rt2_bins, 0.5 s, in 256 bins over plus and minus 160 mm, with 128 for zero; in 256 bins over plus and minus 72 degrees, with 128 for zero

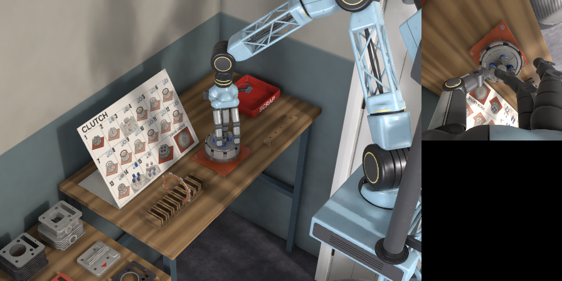R 669 14 121, 1 0 -100, -78 63 0, 10, tips 0 -18 175, 30 94 176, 0 15 177, -30 95 177. Base. Camera -359 1367 1486, 48 -60 -65, -78 -63 1

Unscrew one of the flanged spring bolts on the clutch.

0 128 128 128 129 129 36 230 128 127 129 128 149 115 128 129 129 128 147 116 128 128 128
